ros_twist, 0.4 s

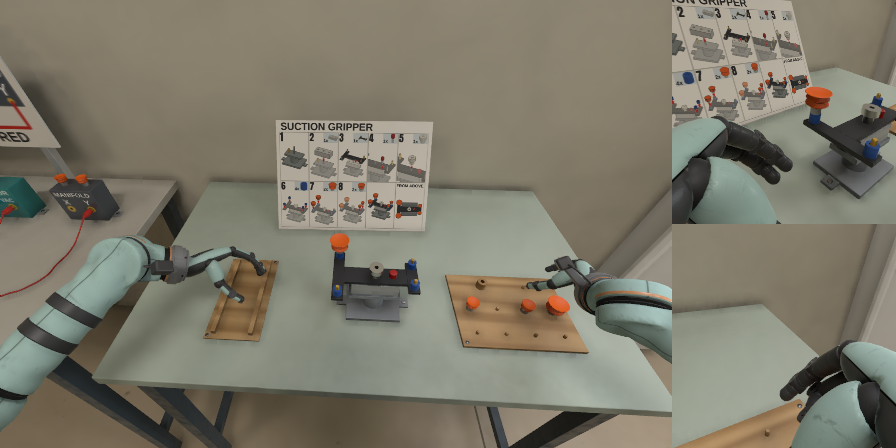R 492 -373 140, 48 37 -80, 63 -78 2, 35, tips 13 7 104, 13 72 105, 5 37 62. L 439 187 151, -26 -72 -65, -94 34 0, 55, tips 12 -6 105, 18 -73 106, 3 -73 106. Base. Camera 97 4 626, 73 4 -68, 6 -100 0

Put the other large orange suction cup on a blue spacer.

right_twist: {linear: {x: -0.030, y: -0.197, z: -0.102}, angular: {x: 0.09, y: -0.07, z: -0.31}}
right_gripper: {position: 0.035}
right_thumb: {thumb_x: 0.000, thumb_y: 0.000, thumb_z: 0.000}
right_index: {index_x: 0.000, index_y: 0.000, index_z: 0.000}
right_middle: {middle_x: 0.000, middle_y: 0.000, middle_z: 0.000}
left_twist: {linear: {x: 0.000, y: 0.000, z: 0.000}, angular: {x: 0.00, y: 0.00, z: 0.00}}
left_gripper: {position: 0.055}
left_thumb: {thumb_x: 0.000, thumb_y: 0.000, thumb_z: 0.000}
left_index: {index_x: 0.000, index_y: 0.000, index_z: 0.000}
left_middle: {middle_x: 0.000, middle_y: 0.000, middle_z: 0.000}
cmd_vel: {linear: {x: 0.000, y: 0.000}, angular: {z: 0.000}}
